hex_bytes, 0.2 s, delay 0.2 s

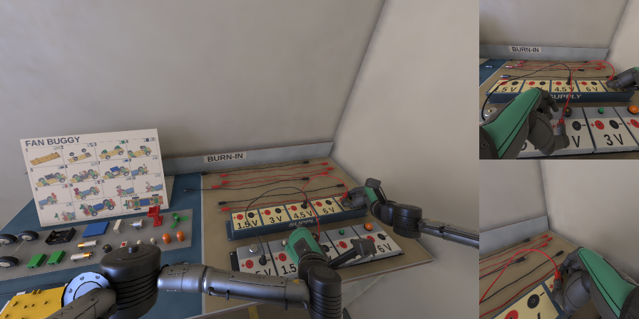R 378 487 419, -43 76 50, 70 -7 71, 2, tips 18 34 107, 18 57 108, 7 46 62, -10 44 55, -22 42 50. L 212 478 244, 56 78 27, 42 1 -91, 14, tips 17 -26 107, 17 -67 108, 6 -43 74, -10 -40 66, -21 -39 60. Base. Head 0 31. Camera 541, 0 59 80, 100 0 0

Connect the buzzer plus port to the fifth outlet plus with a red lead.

8118067EA800800800EF18007E68037FE81E804800800800800800800800800800800800800800800800DAA800800800800800800800800800800800800800800800800800800800800
